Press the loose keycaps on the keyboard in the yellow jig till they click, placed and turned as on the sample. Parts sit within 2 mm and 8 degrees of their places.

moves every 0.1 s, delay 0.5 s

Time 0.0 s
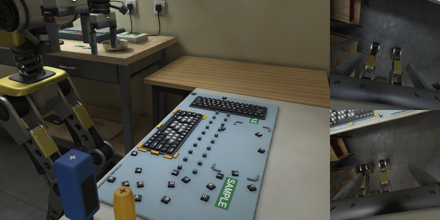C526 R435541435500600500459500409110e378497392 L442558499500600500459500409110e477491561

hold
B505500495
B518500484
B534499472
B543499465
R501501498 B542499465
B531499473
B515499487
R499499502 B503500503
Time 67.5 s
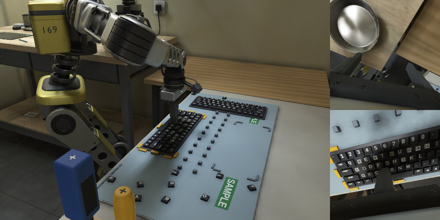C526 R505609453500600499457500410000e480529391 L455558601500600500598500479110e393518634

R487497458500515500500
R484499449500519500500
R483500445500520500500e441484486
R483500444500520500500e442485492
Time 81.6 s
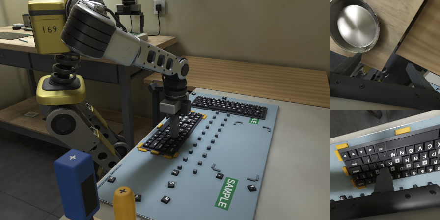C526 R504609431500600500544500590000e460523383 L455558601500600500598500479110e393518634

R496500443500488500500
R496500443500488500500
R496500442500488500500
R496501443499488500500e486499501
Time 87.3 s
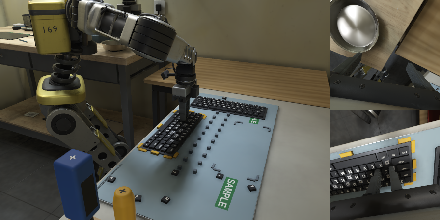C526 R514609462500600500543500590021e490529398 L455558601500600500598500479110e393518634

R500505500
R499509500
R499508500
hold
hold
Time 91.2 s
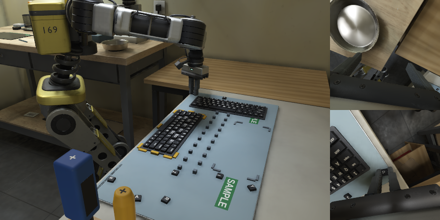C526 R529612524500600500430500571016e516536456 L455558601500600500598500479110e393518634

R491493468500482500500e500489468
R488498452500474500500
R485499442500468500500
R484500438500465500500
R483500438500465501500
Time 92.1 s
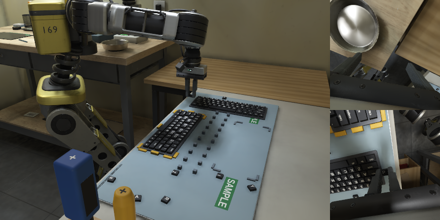C526 R521607494501600501402500521016e512529429 L455558601500600500598500479110e393518634

R484500437499464501500
R483500437499465500500
R483500437499465500500
R484501439499465500500
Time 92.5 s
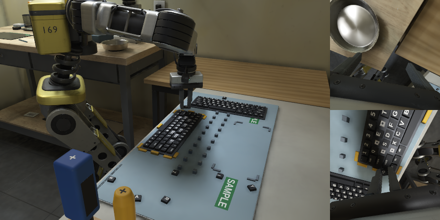C526 R514607470500600501403501475016e497527405 L455558601500600500598500479110e393518634

R487504450499471500500e447499485
R490505463500478500500
R495504480500488501500
R498502493499496501500
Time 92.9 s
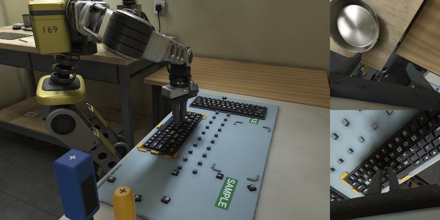C526 R507606443500600500429500429016e471525386 L455558601500600500598500479110e393518634

hold
hold
R500502500
R500504501500500500505
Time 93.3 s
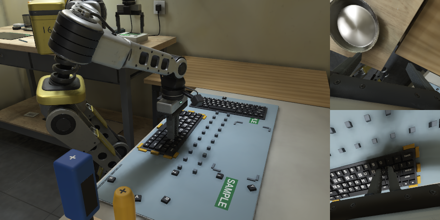C526 R502608427500600501456501410016e453525382 L455558601500600500598500479110e393518634

hold
hold
hold
hold
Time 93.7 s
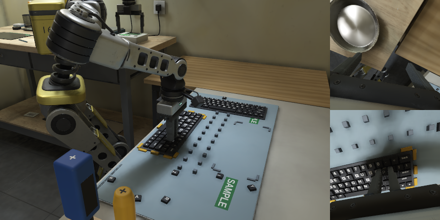C526 R502609426500600500457500410016e454525382 L455558601500600500598500479110e393518634

R500498500
R500497500500500500479
hold
hold
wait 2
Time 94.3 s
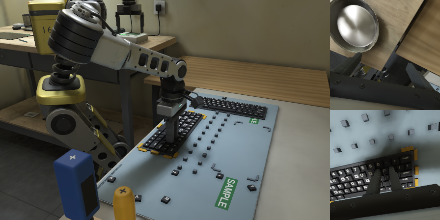C526 R502609427500600500457500410021e454525382 L455558601500600500598500479110e393518634

R500505500
R500509500
R500507500
hold
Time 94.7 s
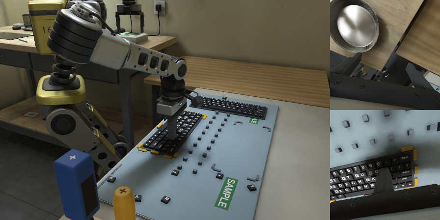C526 R502608427500600500457500410000e454525382 L455558601500600500598500479110e393518634

hold
R500499500
R502492498500501500518
R511490488500506500500
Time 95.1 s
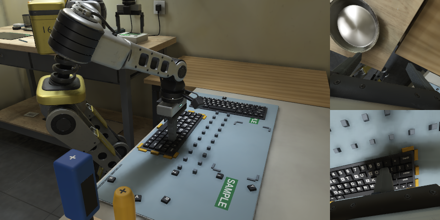C526 R502609427500600500457500410000e455524382 L455558601500600500598500479110e393518634

R520493477500512500500
R531497465500517500500
R538499457500521500500e508502502
R541500455500523500500e514503503
R541500454500523499500
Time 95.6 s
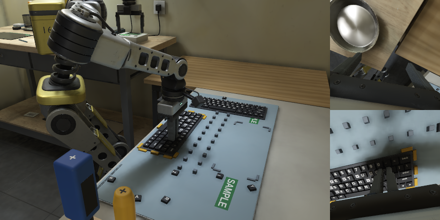C526 R504607425500600500453500412018e454524382 L455558601500600500598500479110e393518634

R541500454500523499500
R540500454499523500500
R540501455499522500500
R540501456499522500500
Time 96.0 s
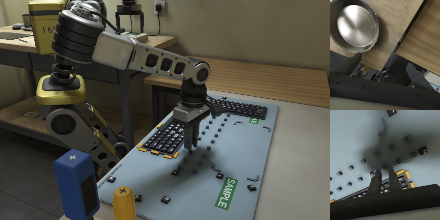C526 R522606405499600500426500433018e457525382 L455558601500600500598500479110e393518634

R533503463499519500500
R525506473499513499500
R513505485499507499500
R504502495
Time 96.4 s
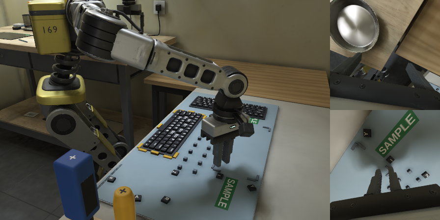C526 R539606385500600500408500462018e470525386 L455558601500600500598500479110e393518634

hold
hold
hold
hold
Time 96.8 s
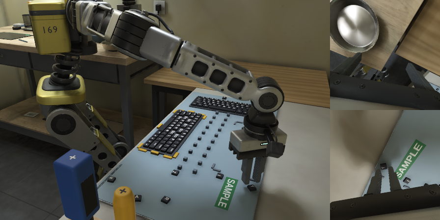C526 R548608375500600500402500478018e483526393 L455558601500600500598500479110e393518634

R500500499
R499501499
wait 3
R500504500
R500509500
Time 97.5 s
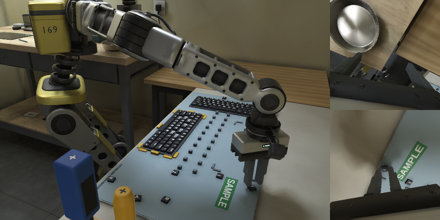C526 R548608375500600500402500478018e483527393 L455558601500600500598500479110e393518634

R500510500
R500507500
R501504501
hold
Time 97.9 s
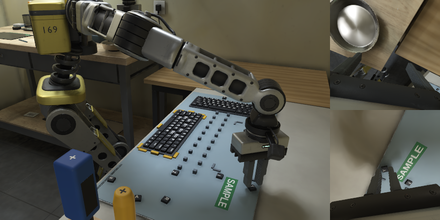C526 R548609374500600500402500478018e483527393 L455558601500600500598500479110e393518634

R500500500
R499500500500500500497
hold
R500500500
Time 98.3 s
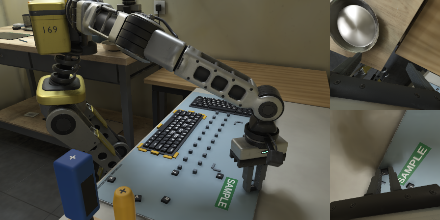C526 R548612375500600500402500478018e484528394 L455558601500600500598500479110e393518634

hold
hold
hold
hold
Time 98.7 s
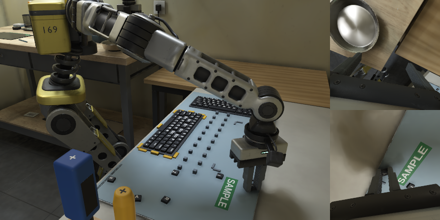C526 R548612375500600500402500478016e484528394 L455558601500600500598500479110e393518634

hold
R500491500
R499484502500501500500
R493486513500504500500
R486492526500507500500
R479497538500511500500
R474499546501514500500
R472500551501514500500
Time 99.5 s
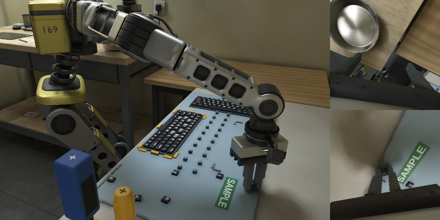C526 R548609375500600500402500478016e483527393 L455558601500600500598500479110e393518634

R471500552500514501500
R471501551500515501500
R472500551501515500500
R472500552501515500500
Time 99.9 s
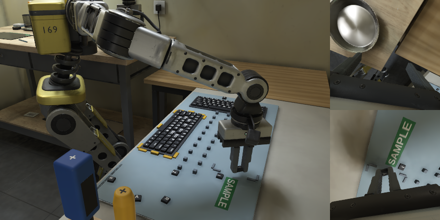C526 R539607390500600500400500494016e472525387 L455558601500600500598500479110e393518634

R471501551501515501500
R471501551501514501500
R473501550500514500500
R477503542500512500500
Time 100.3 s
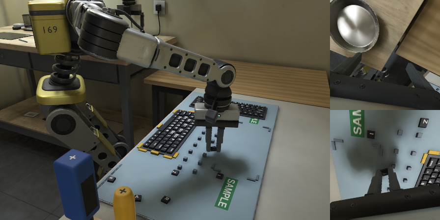C526 R527606413501600499401501515016e466524385 L455558601500600500598500479110e393518634

R483505530501509501500
R491504516501505501500
hold
hold
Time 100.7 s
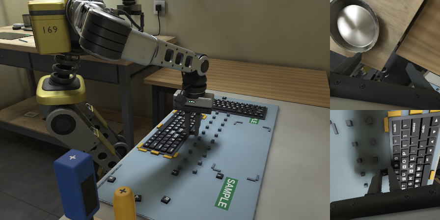C526 R515607435500600500407501536016e470525386 L455558601500600500598500479110e393518634

hold
hold
hold
R501499500
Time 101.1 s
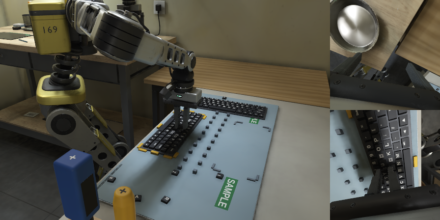C526 R510608444500600500410500544016e474526388 L455558601500600500598500479110e393518634

hold
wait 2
R500503501
R500505501500500500505
R500504501
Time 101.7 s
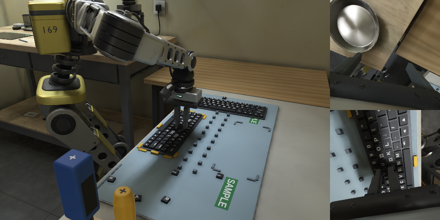C526 R511608444500600500410500543016e474526388 L455558601500600500598500479110e393518634

hold
hold
hold
R500498499
R500497499500500500479
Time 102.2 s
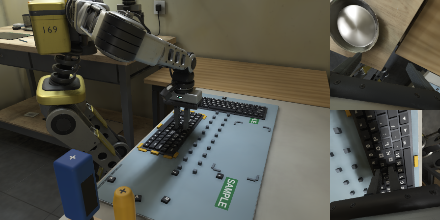C526 R511609444500600500410500543021e475526388 L455558601500600500598500479110e393518634

R500497500
hold
hold
R500501500
R500506500
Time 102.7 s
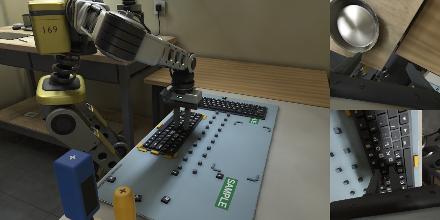C526 R511609444500600500410500543007e474526388 L455558601500600500598500479110e393518634

R500510500
R500507500
hold
hold
R500499499
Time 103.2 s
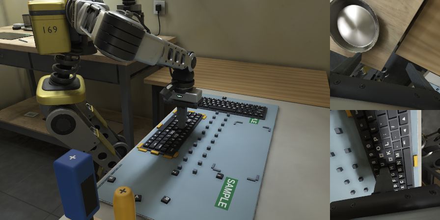C526 R511609444500600500410500543000e474526388 L455558601500600500598500479110e393518634

R502492501500499500518
R510490513500492500500
R518493527500483500500
R528497539500475500500
R534499547500469500500
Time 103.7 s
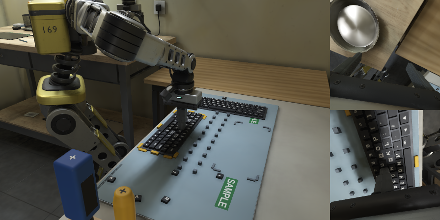C526 R511609444500600500410500543000e475526388 L455558601500600500598500479110e393518634

R535500550500467500500e548502543
R536500551500466500500e543503547
R537499551500466499500e537504549
R535500550501467499500e531502549
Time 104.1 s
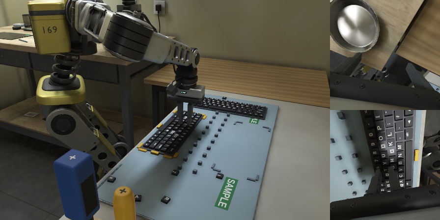C526 R516606452500600500404500527018e485528395 L455558601500600500598500479110e393518634

R536500550501467500500e526502551
R536500551500466500500e522506556
R536500551500466499500e517506558
R535501549500467499500
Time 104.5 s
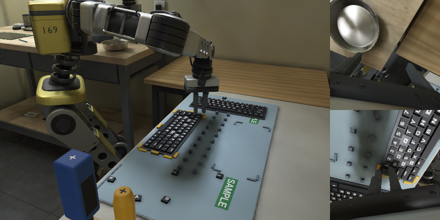C526 R532606473499600499403499477018e505529415 L455558601500600500598500479110e393518634

R529503541501473499500
R521506530501480500500
R512505514500489500500
R504502504500496499500
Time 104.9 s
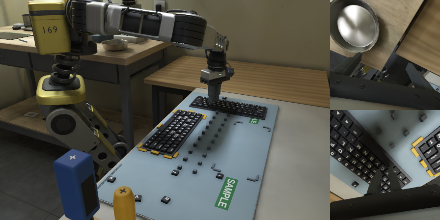C526 R550606498499600499431499428018e515531439 L455558601500600500598500479110e393518634

hold
hold
hold
hold
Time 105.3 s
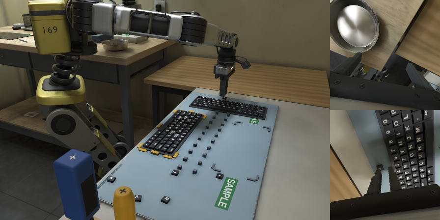C526 R559608512499600500455500411018e516534458 L455558601500600500598500479110e393518634

R502505499
R503510499
R501511499
R500508500
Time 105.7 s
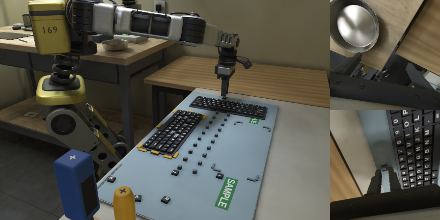C526 R560608512500600500457500410018e516534457 L455558601500600500598500479110e393518634

R500504500
hold
R500501500500500500497
hold
